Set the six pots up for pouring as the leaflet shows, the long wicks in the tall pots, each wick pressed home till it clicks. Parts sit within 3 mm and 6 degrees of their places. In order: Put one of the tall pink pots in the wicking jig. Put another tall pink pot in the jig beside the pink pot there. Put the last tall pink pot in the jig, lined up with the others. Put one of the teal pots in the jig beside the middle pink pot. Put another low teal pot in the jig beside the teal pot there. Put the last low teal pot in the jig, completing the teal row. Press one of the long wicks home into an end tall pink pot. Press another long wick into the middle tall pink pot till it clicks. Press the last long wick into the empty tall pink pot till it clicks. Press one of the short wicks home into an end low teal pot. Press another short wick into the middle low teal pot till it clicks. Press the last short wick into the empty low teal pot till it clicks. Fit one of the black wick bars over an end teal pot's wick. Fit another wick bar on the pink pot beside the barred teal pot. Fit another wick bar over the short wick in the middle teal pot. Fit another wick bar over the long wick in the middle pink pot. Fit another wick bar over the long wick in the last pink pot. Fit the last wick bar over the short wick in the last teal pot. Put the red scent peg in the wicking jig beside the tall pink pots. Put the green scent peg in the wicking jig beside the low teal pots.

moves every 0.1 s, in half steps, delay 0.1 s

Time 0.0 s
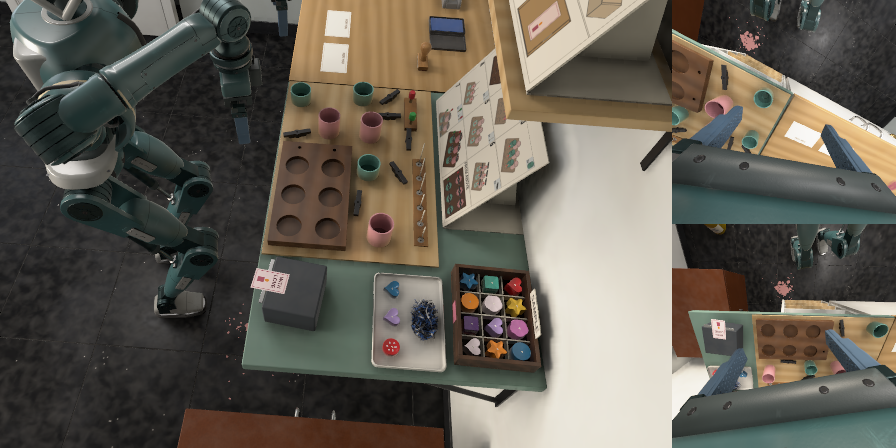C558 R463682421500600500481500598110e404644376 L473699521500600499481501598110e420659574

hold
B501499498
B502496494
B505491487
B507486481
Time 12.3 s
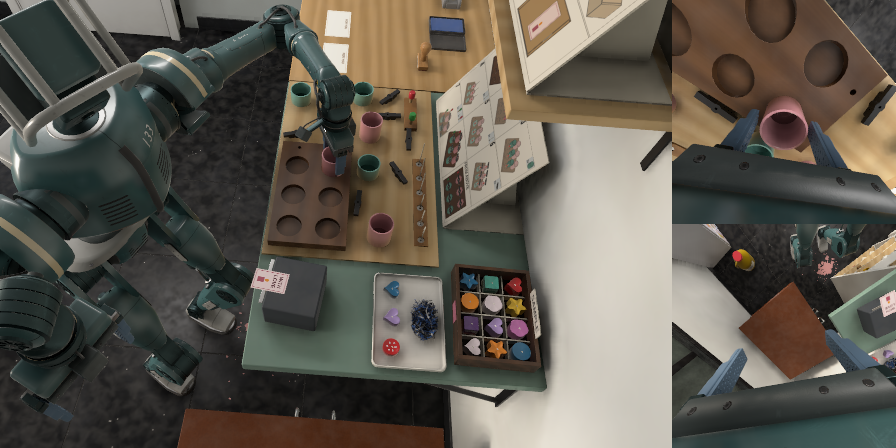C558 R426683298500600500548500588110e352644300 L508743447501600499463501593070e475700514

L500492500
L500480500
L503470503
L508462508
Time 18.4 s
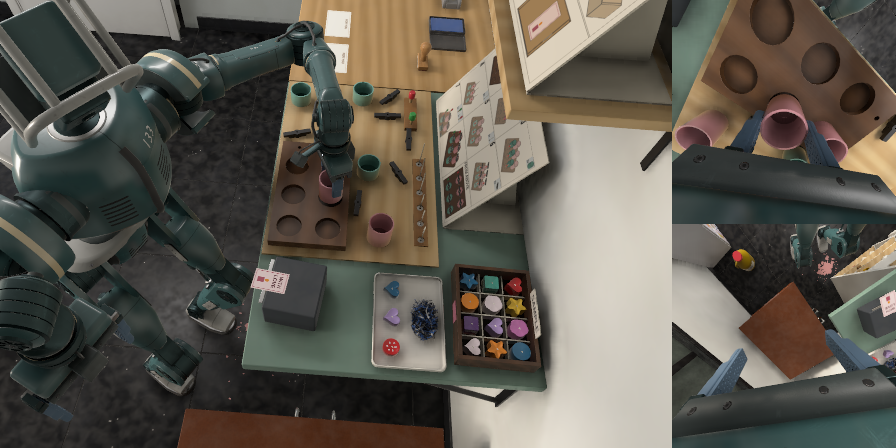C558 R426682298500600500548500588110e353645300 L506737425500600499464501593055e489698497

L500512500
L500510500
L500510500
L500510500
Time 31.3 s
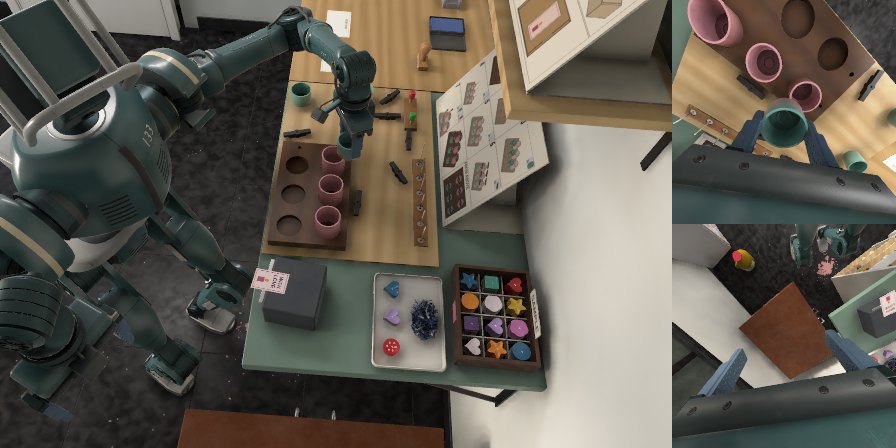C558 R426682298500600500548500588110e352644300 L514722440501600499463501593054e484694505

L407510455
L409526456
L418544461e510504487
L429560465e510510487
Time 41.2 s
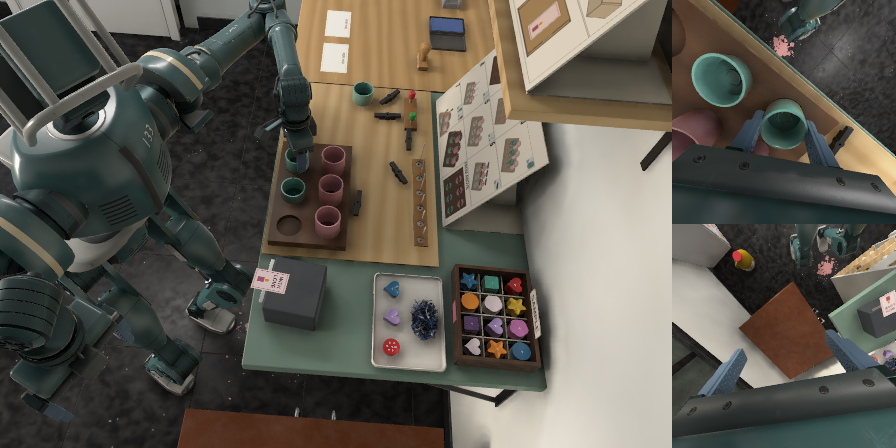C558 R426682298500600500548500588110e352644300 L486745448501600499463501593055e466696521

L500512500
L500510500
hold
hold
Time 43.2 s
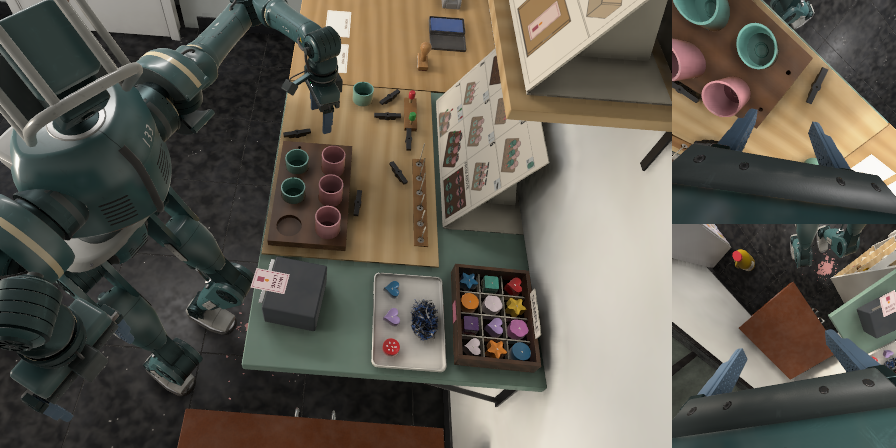C558 R426683298500600500548500588110e352644300 L501731471500600499464501593073e454694527

L558510584
L558516584
L557520582
L555522583
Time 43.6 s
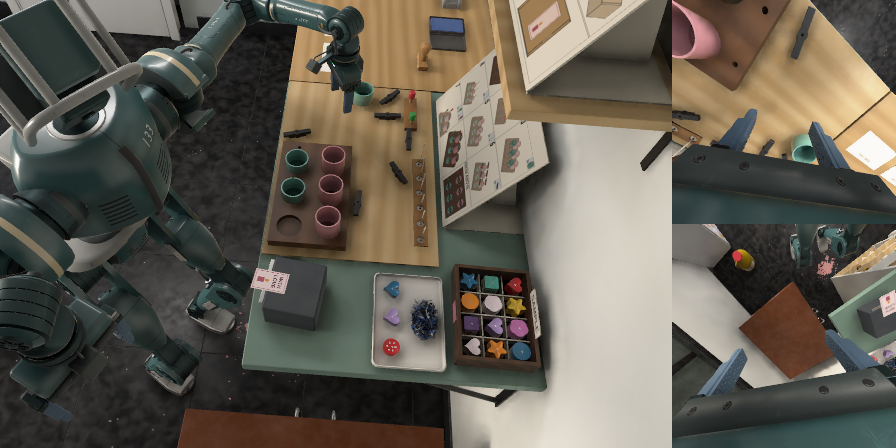C558 R426682298500600500548500588110e352644300 L513733490500600499464501593073e451695529

L554524579
L546524567
L539524555
L526520535
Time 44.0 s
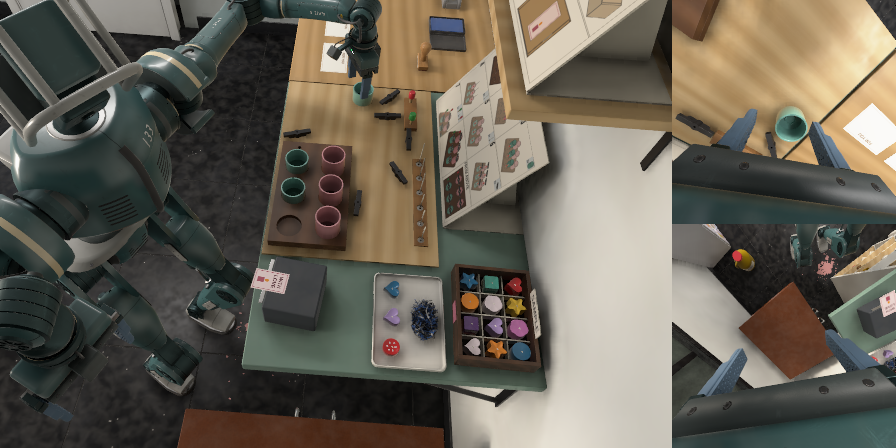C558 R426682298500600500548500588110e352644300 L524738507500600499464501593073e453695528

L515514520
L508508508
hold
hold
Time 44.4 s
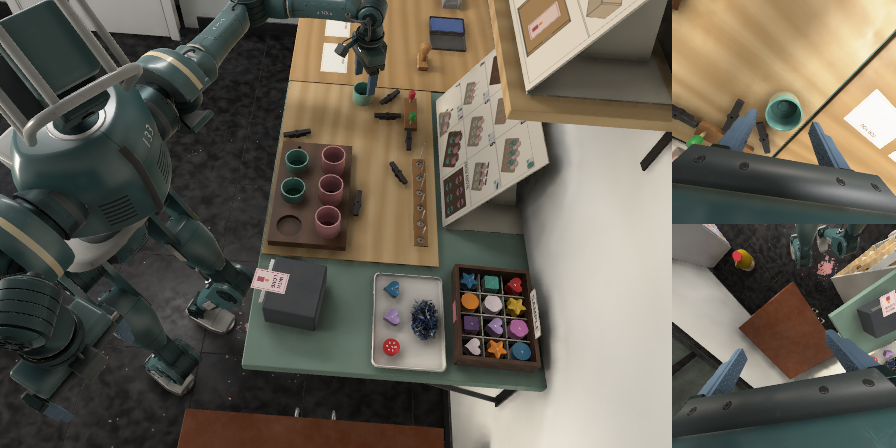C558 R426682298500600500548500588110e352644300 L528741513501600499464501593073e454695527

L500502500
L498510501
L498522501
L497534499
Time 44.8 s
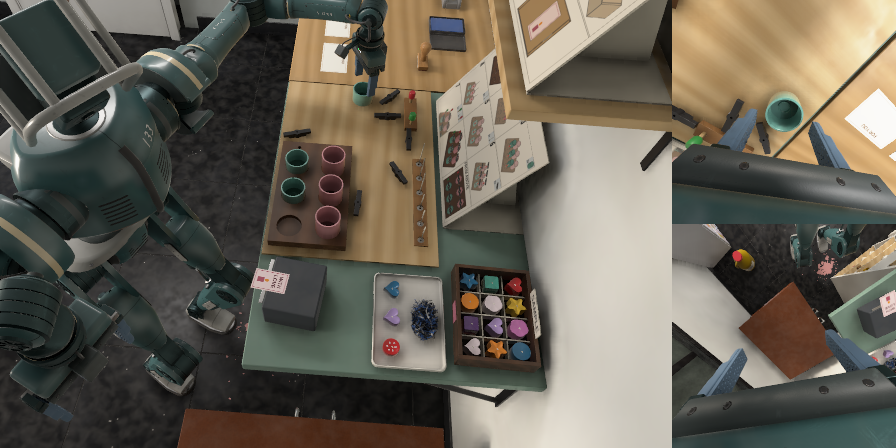C558 R426682298500600500548500588110e352644300 L528741513501600499464501593073e454695527

L499538498
L500532500
L500520500
L500508500
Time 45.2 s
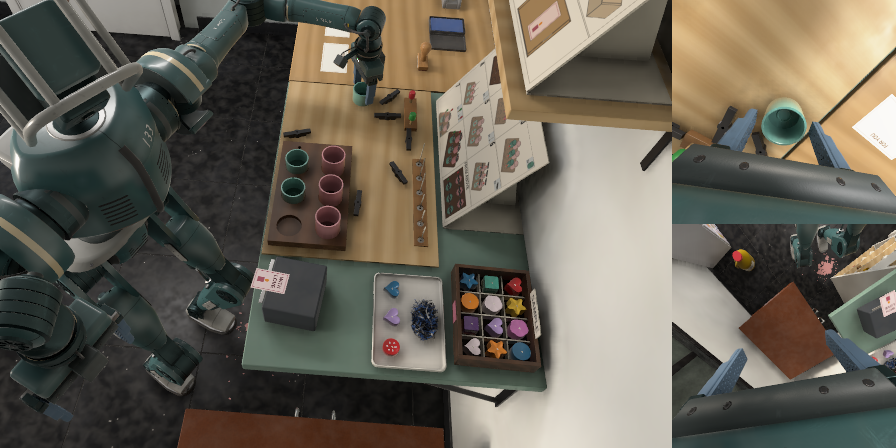C558 R426682298500600500548500588110e352644300 L528749512501600499463501593073e454695528

hold
hold
L500500500500500500476
hold
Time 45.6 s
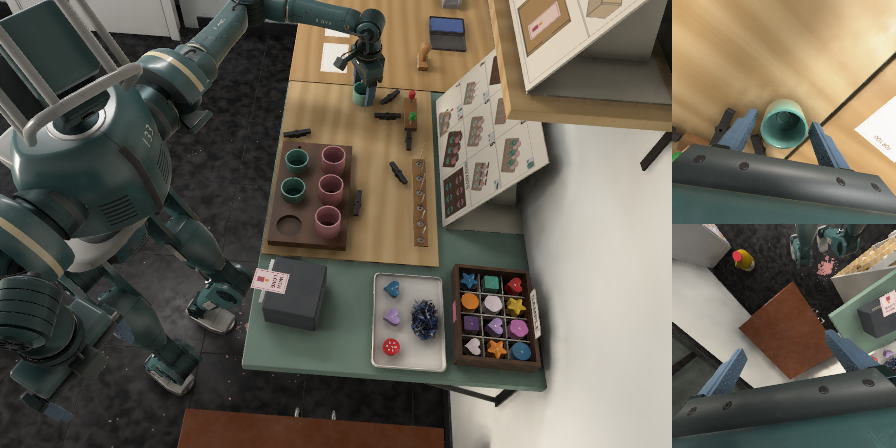C558 R426682298500600500548500588110e352644300 L528750512501600499463501593072e453695528

hold
hold
hold
hold
L500492500
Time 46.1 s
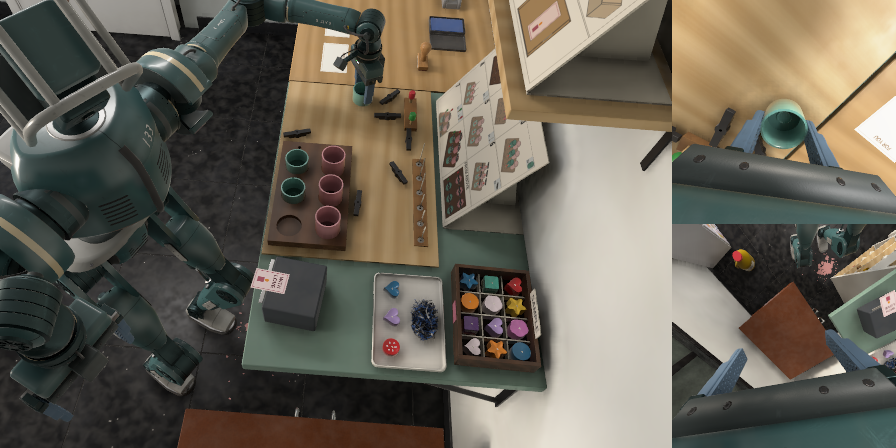C558 R426682298500600500548500588110e352644300 L528750512501600499463501593054e453695528

L498478496
L494462481
L483446455
L472444434
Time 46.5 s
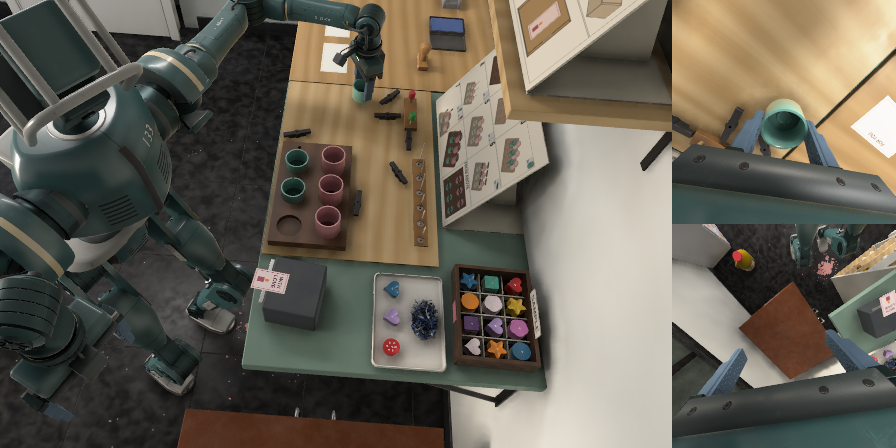C558 R426682298500600500548500588110e352644300 L527744509501600499463501593054e453694528

L465450419e504506500
L461460410e512508497
L461466404
L458474403
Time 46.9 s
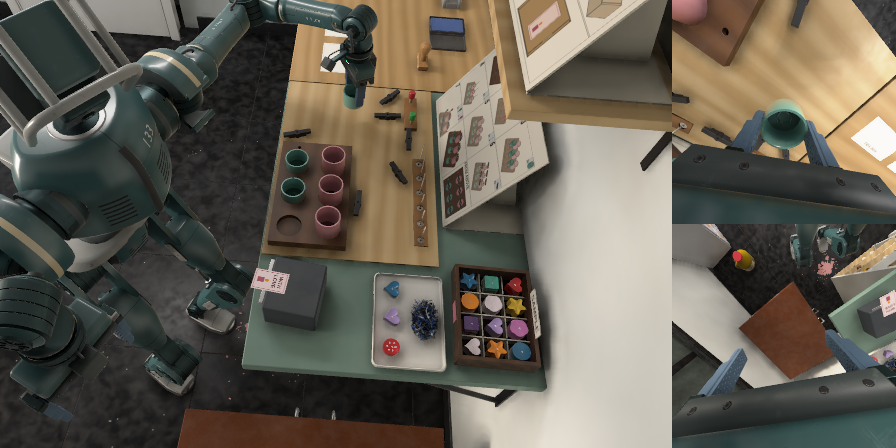C558 R426682298500600500548500588110e352644300 L519734491501600500463500593054e454695527

L459478404
L460482402
L459484400
L457488401
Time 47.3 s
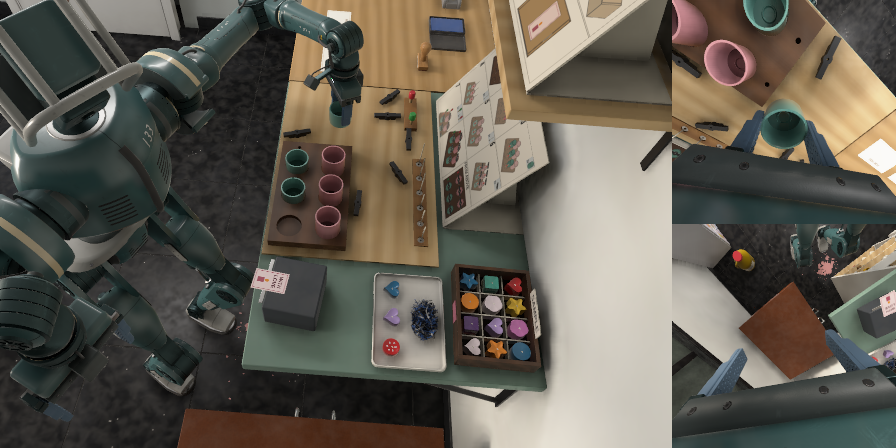C558 R426682298500600500548500588110e352644300 L510729470501600500464500593054e460695524

L457490401
L457492401
L459494400e560494448
L460498402e560488442
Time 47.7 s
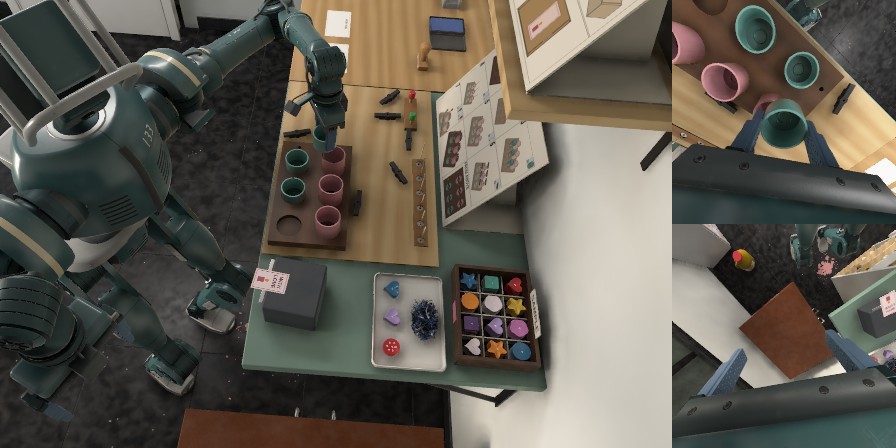C558 R426682298500600500548500588110e352644300 L501727448501600500464500593054e473695516

L457502401
L458506403
L457510401
L458516403
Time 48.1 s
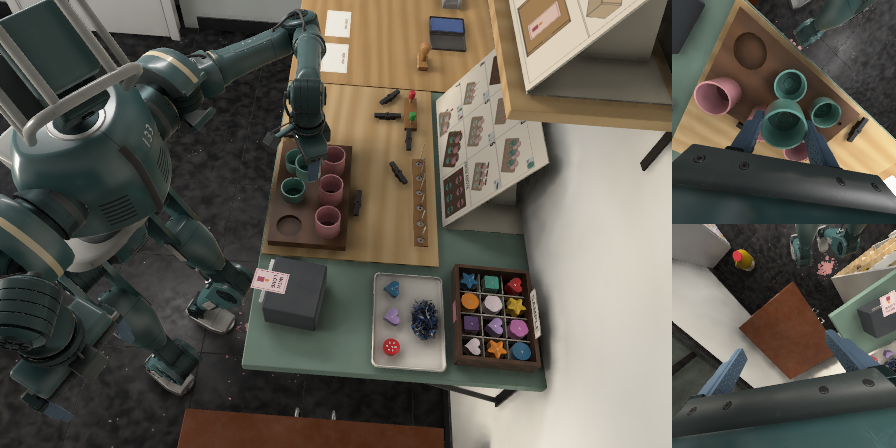C558 R426682298500600500548500588110e352644300 L492728426500600500464500593054e487693501

L460526406
L469538422497498499500
L477550442e518516446
L487550469e510514472
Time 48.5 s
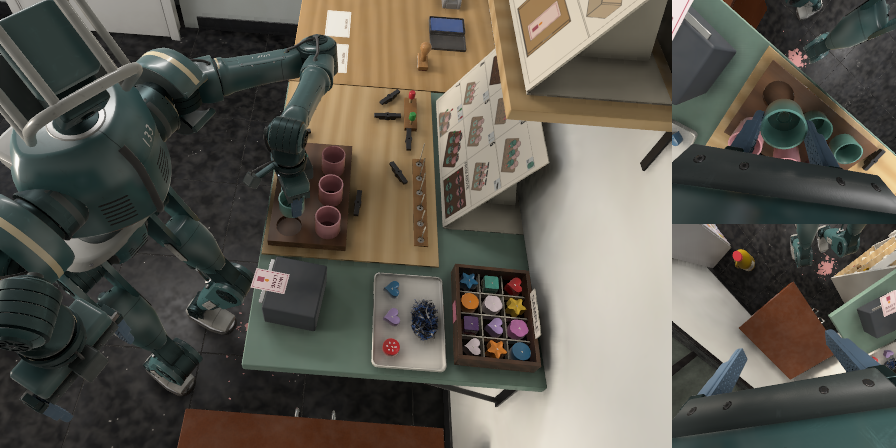C558 R426683298500600500548500588110e352644300 L485733408500600500463500593054e497695481

L494538487
L497522499
hold
hold
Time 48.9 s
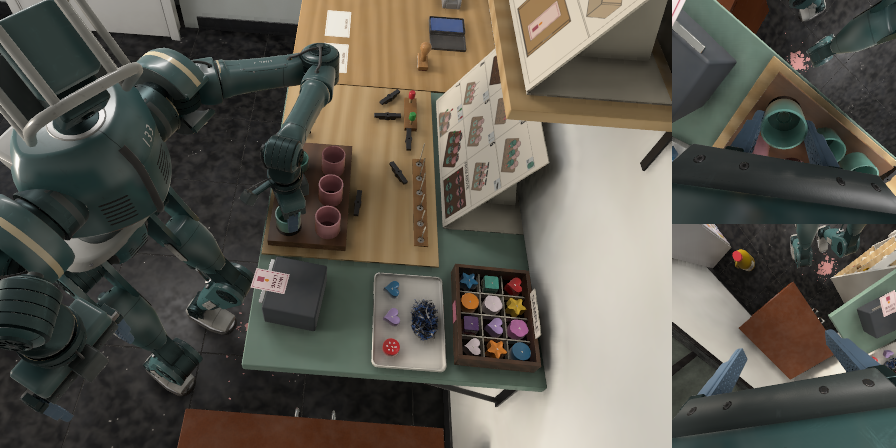C558 R426682298500600500548500588110e352644300 L483742404500600499463501593054e498698478

hold
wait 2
L503500501
hold
hold
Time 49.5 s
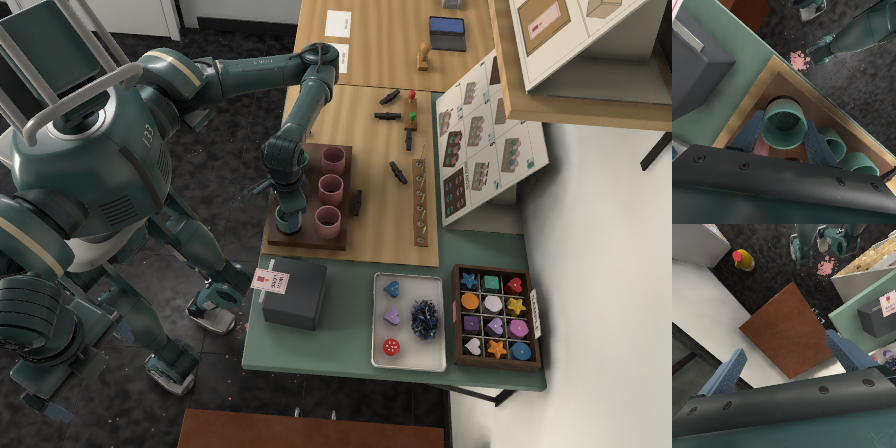C558 R426682298500600500548500588110e352644300 L483742404501600499463501593054e498698478

hold
L499502498
L499506498
L499510498
L499510498
L498510501
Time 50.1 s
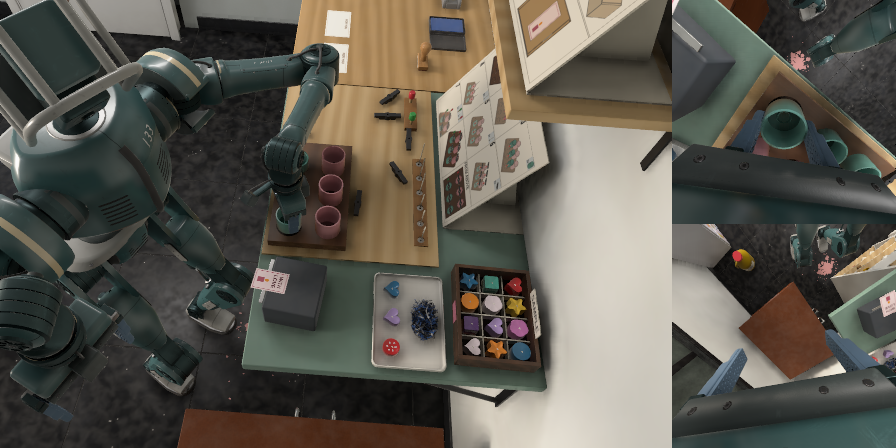C558 R426682298500600500548500588110e352644300 L483743404501600499463501593054e498698478

L498512501
L500512500
L500510500
L500510500
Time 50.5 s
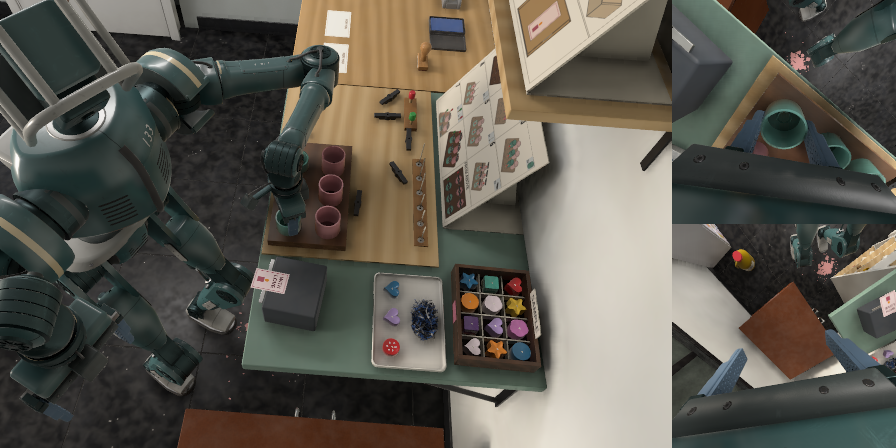C558 R426682298500600500548500588110e352644300 L483745404501600499463501593054e498700478

L500508500
L500504500
hold
hold
L500502500500500500515
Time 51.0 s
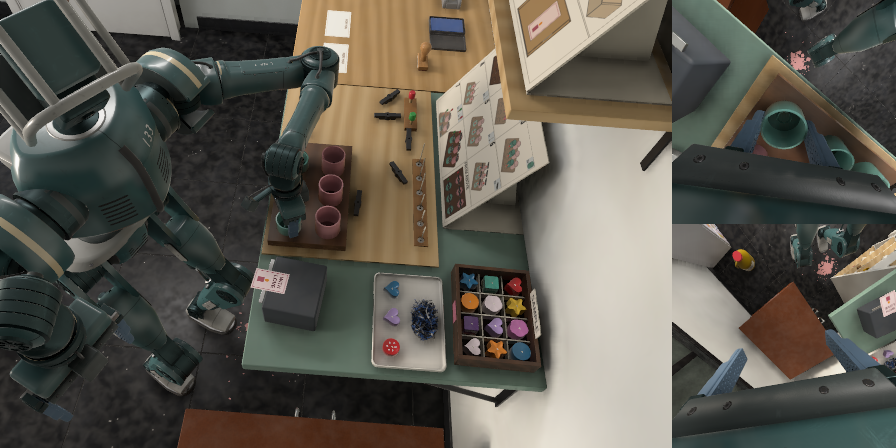C558 R426682298500600500548500588110e352644300 L483747404501600499463501593054e498700478

hold
hold
hold
L500492500
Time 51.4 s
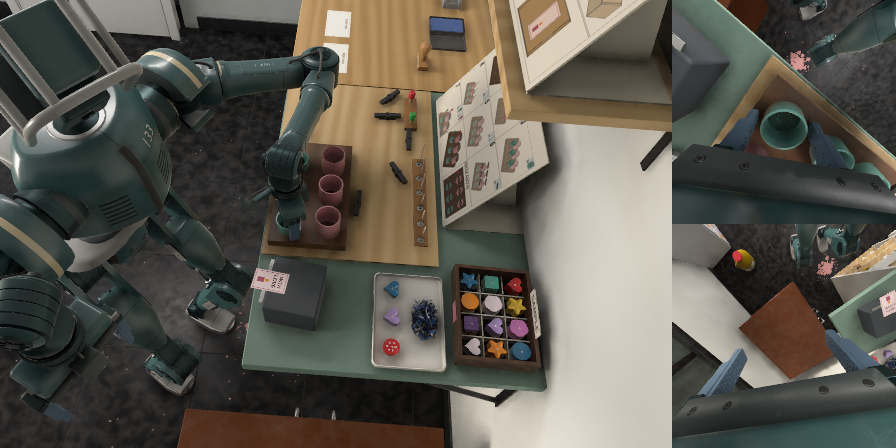C558 R426683298500600500548500588110e352644300 L483748404500600499463501593069e498700478

L500478500
L505460502
L513442505
L533436516501500502460
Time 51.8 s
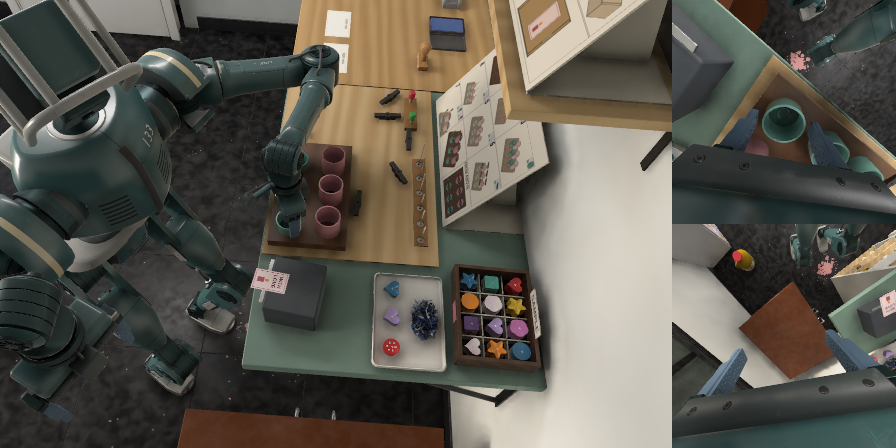C558 R426682298500600500548500588110e352644300 L483743404501600499463501593069e498698478

L558442529501502502460
L578456538500500500460
L584468542500500500462
L587478545
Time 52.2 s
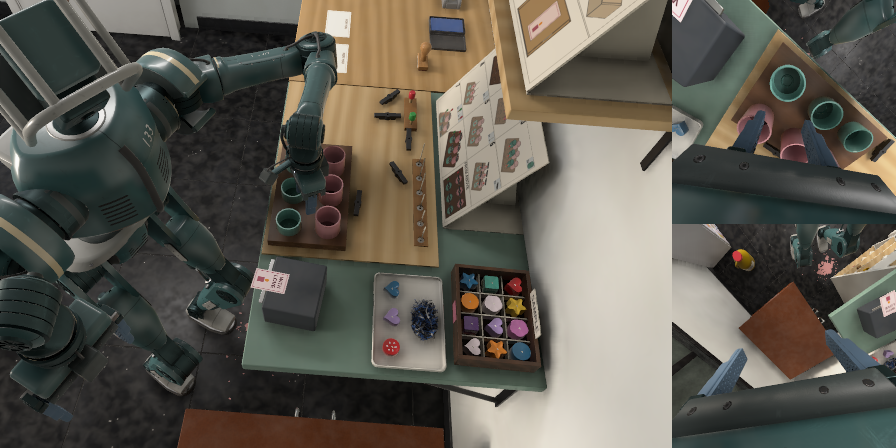C558 R426682298500600500548500588110e352644300 L495730410500600499463501593047e496694484

L591484546
L591490544
L591494544e493492514
L592498547
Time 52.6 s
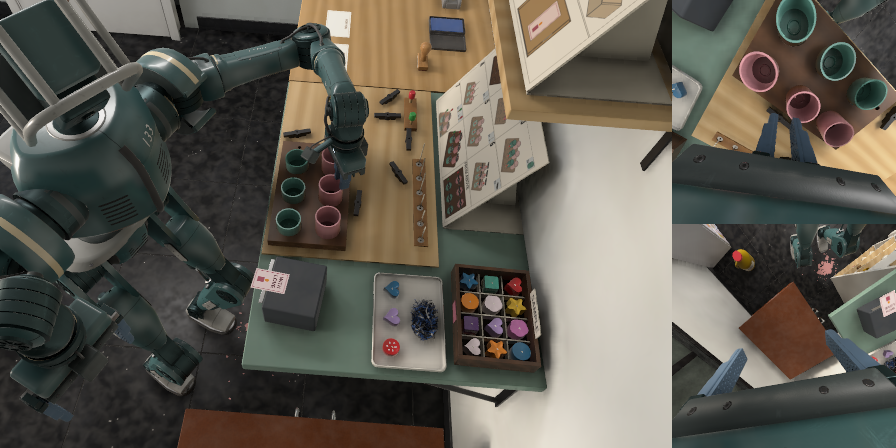C558 R426682298500600500548500588110e352644300 L514726420499600499463501593018e493694490

L591500546
L591502546
L591504546
L591506544
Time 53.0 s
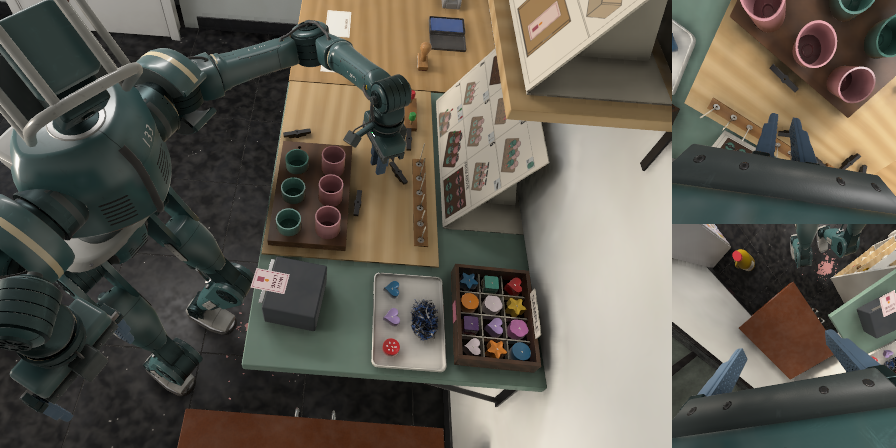C558 R426682298500600500548500588110e352644300 L534726431499600499463501593018e493693490

L590508542
L582512539502500499500
L571514535
L552514525
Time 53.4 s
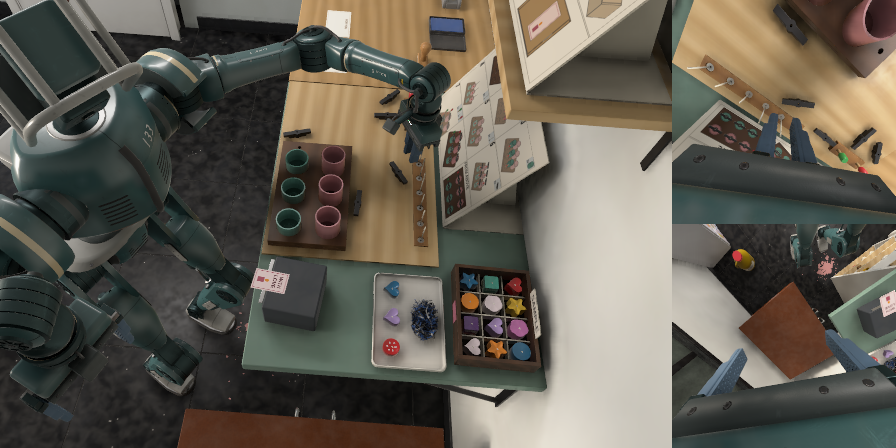C558 R426682298500600500548500588110e352644300 L553728441499600499463501593018e495692484

L535512515
L518510505
hold
hold
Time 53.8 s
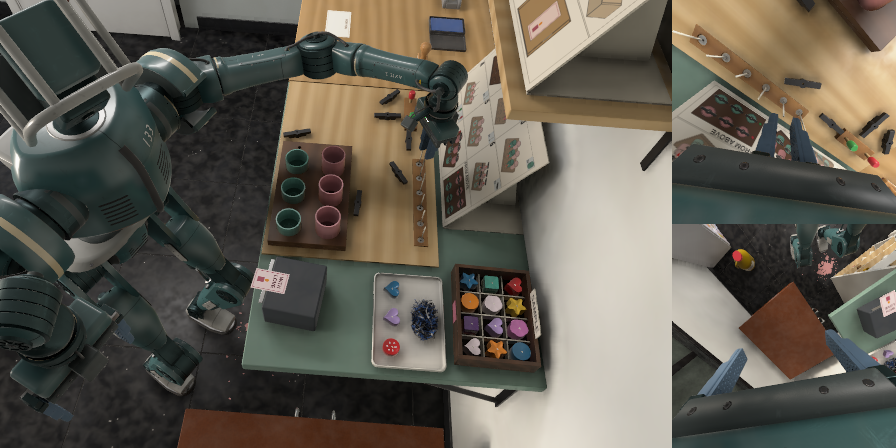C558 R426682298500600500548500588110e352644300 L561730445499600499463501593018e497692480

hold
L501510502
L501522502
L500534500
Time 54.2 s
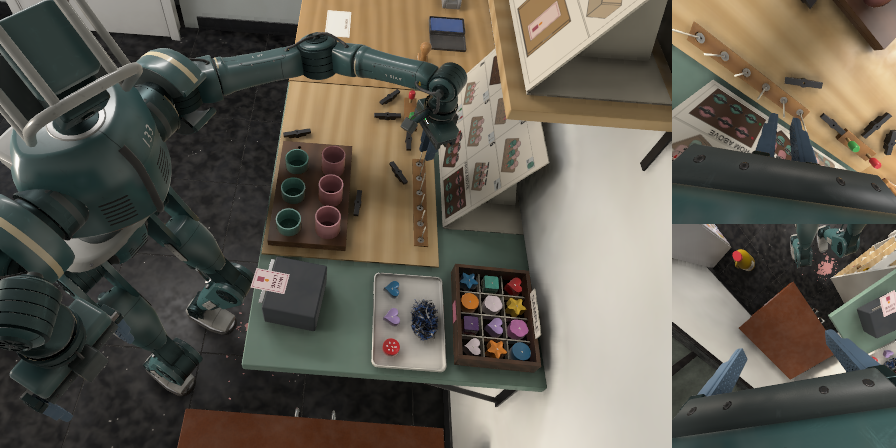C558 R426682298500600500548500588110e352644300 L562732445500600499463501593018e497693480

L500538500
L500532500500502500500
L500518500
L500510500
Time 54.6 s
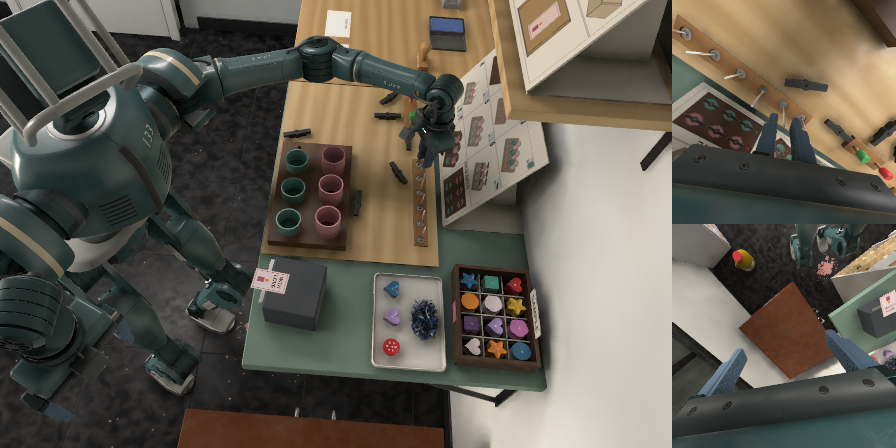C558 R426682298500600500548500588110e352644300 L562739445499600499464501593018e497696481

hold
hold
L500498500500500500482
hold
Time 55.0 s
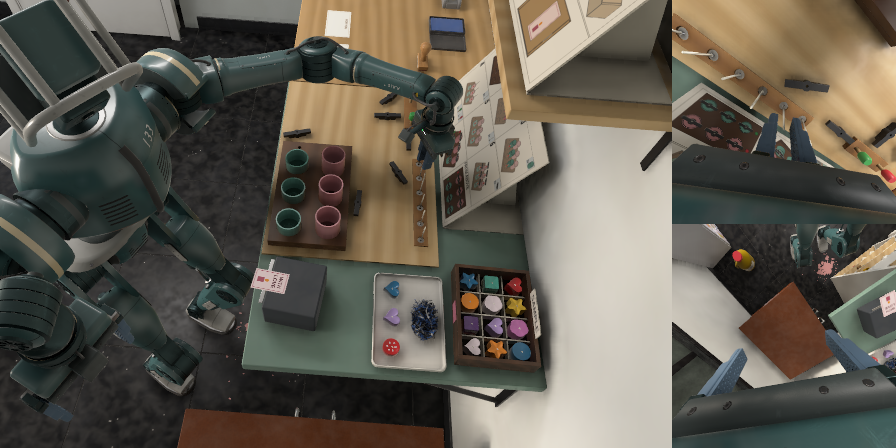C558 R426682298500600500548500588110e352644300 L562740445500600499464501593018e497696481

hold
hold
L500498500
L499488498
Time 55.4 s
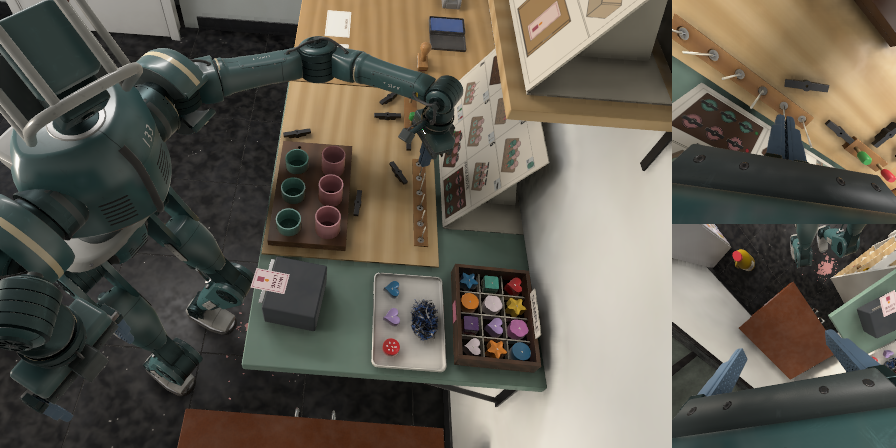C558 R426682298500600500548500588110e352644300 L562740445500600499464501593001e497696481

L494472501
L472456501
L449446502
L430446504
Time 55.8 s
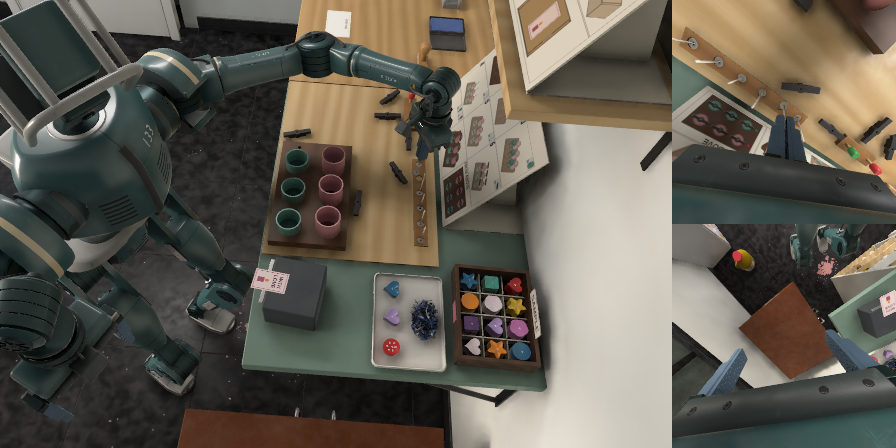C558 R426683298500600500548500588110e352644300 L558732445500600499464501593001e496694483

L415452504500500500500
L408458505
L406464504
L402470505
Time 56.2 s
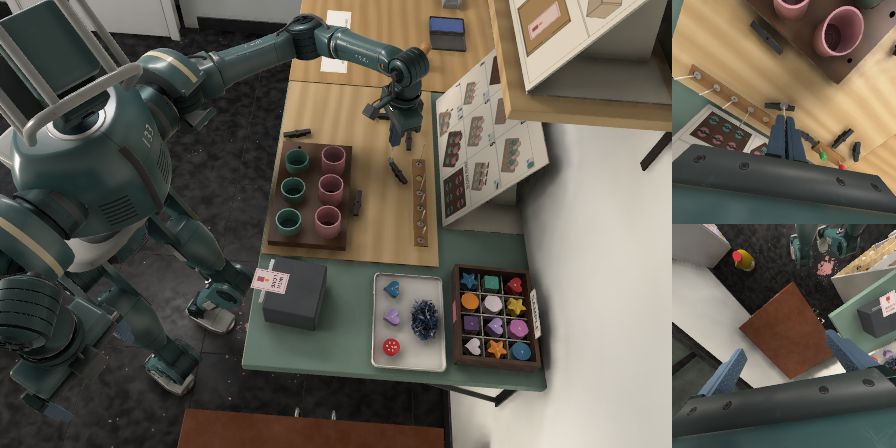C558 R426682298500600500548500588110e352644300 L542723446501600499464501593001e490692495

L402474505500500500500
L402482505e465494545
L406490504
L423506503
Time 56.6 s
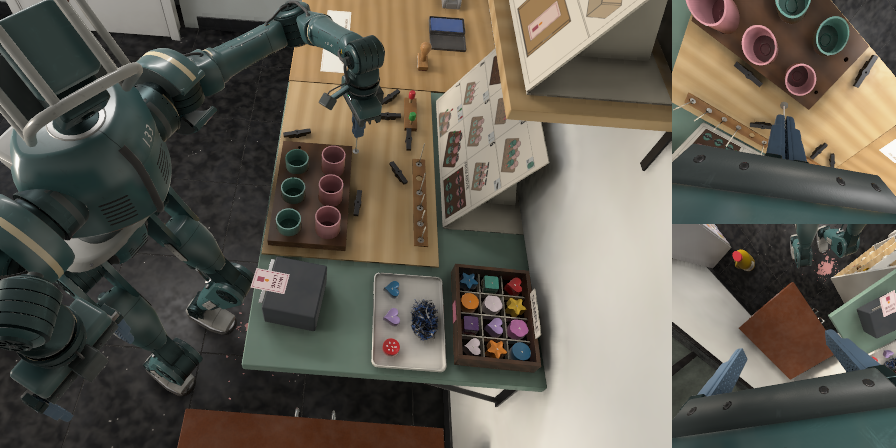C558 R426682298500600500548500588110e352644300 L518717447502600500464501593001e483692506

L444524502
L468544503
L489554500
L498546501
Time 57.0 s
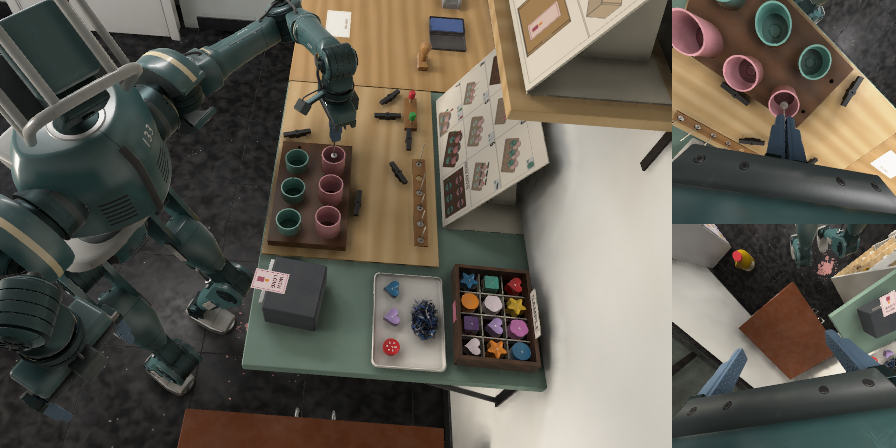C558 R426682298500600500548500588110e352644300 L507724447501600500464501593001e478693511

L500530500
L500514500
hold
L500500500
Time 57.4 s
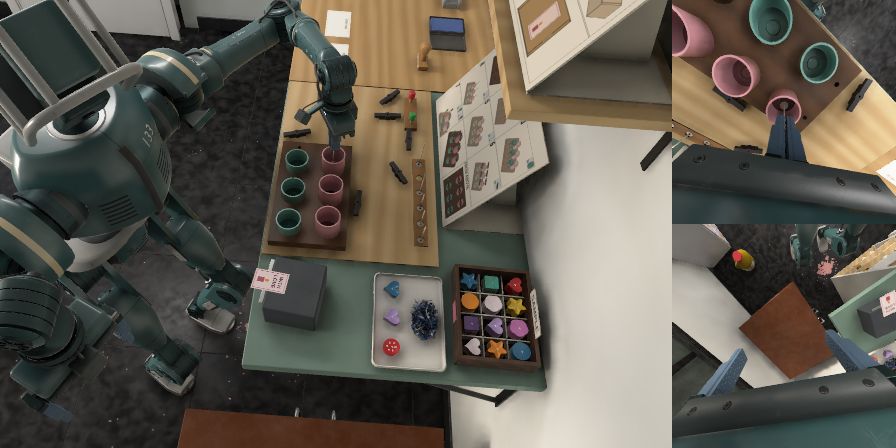C558 R426682298500600500548500588110e352644300 L508730447501600500464501593001e476695513

hold
L500502500
L500512500
L499524498
L499526498
L500524500
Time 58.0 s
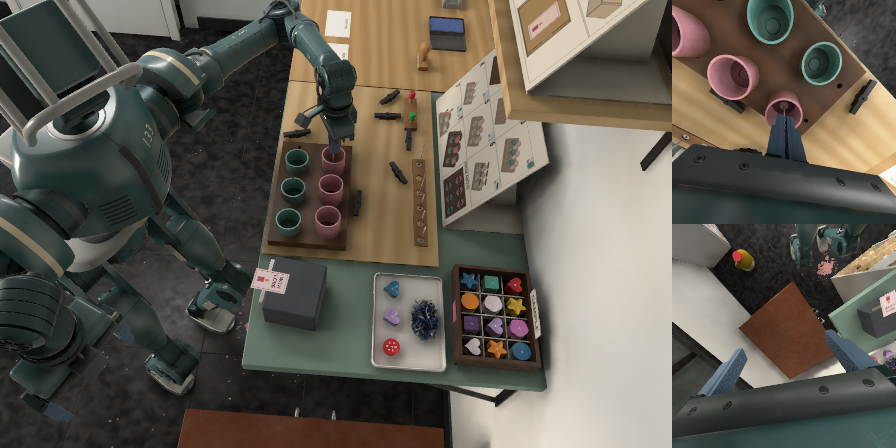C558 R426682298500600500548500588110e352644300 L507733447501600500464501593001e476695513

L500520500
L500516500
L500518500
L500522500
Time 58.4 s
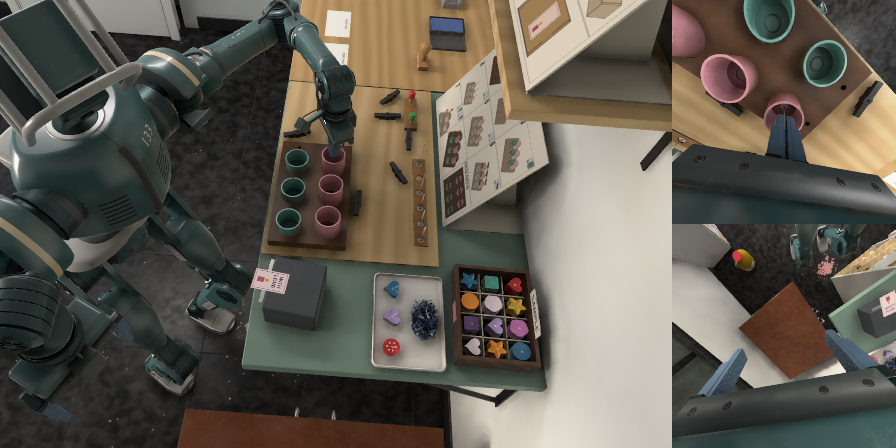C558 R426682298500600500548500588110e352644300 L508736447501600500464501593001e475696514

L500522500
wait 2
L500512500
L500502500501500502515
hold
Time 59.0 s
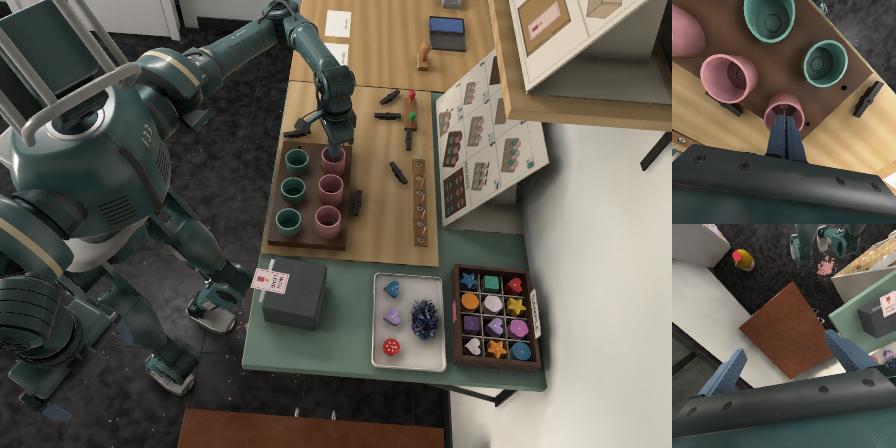C558 R426683298500600500548500588110e352644300 L508736447501600500464501593001e475696514

L500500500
hold
L500496500
L500486500
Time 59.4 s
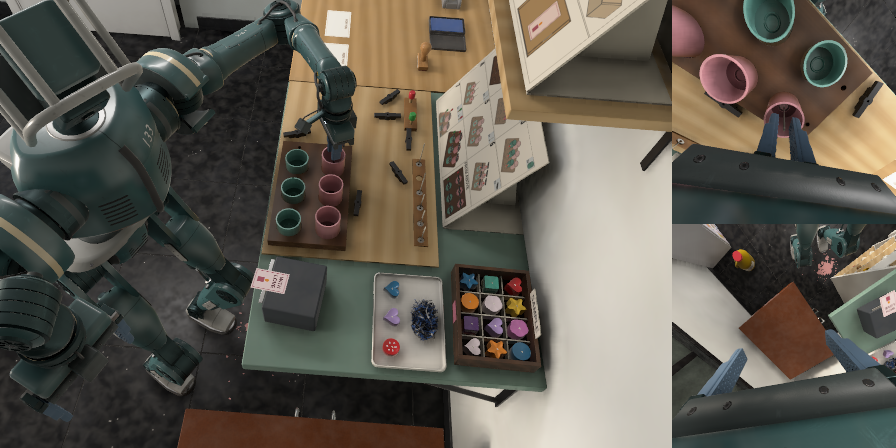C558 R426682298500600500548500588110e352644300 L508736447501600500464500593016e476696513

L502474499
L513468501
L530468504500500500503
L559476510
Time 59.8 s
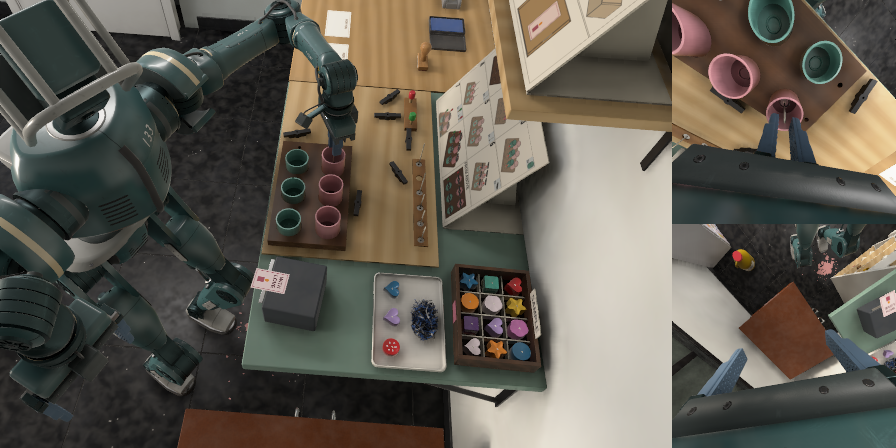C558 R426682298500600500548500588110e352644300 L509731447501600500464500593016e477695513

L582486513
L593494514e523492473
L598498515499498498500
L600500516499498498500
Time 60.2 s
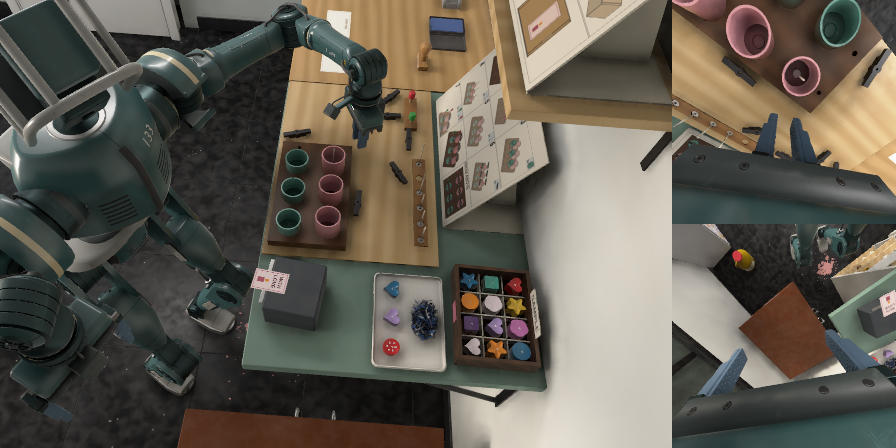C558 R426682298500600500548500588110e352644300 L522727449500600499464501593019e481694508

L599502516
L599504516
L596506515
L582510513
